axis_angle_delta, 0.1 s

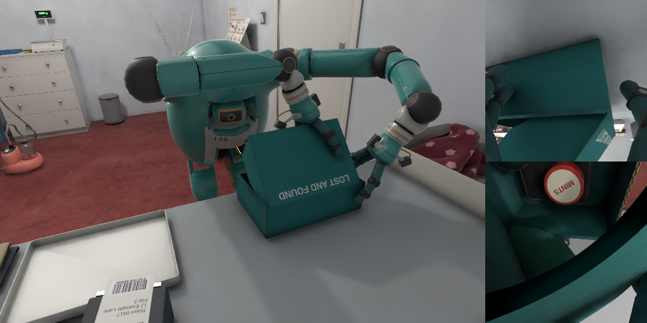R 471 137 917, 15 42 -89, -98 -2 -18, 105, tips 0 -72 141, 12 48 146, -12 51 147. L 549 184 836, -20 -52 -83, 93 -36 0, 116, tips 0 67 146, 12 -66 146, -12 -66 147. Base. Camera 1058 -284 1238, -84 29 -46, 34 94 -4

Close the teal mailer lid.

right position: 0.1 0.0 0.8; rotation: 0.21 0.98 0.00 1.1; gripper: 11.6; thumb: 0.0 0.4 0.5; index: 0.0 2.0 -0.1; middle: 0.0 0.9 0.0
left position: 0.0 0.0 -0.1; gripper: 11.6; thumb: 0.0 0.0 0.0; index: 0.0 0.0 0.0; middle: 0.0 0.0 0.0
base: 0.0 0.0 0.0
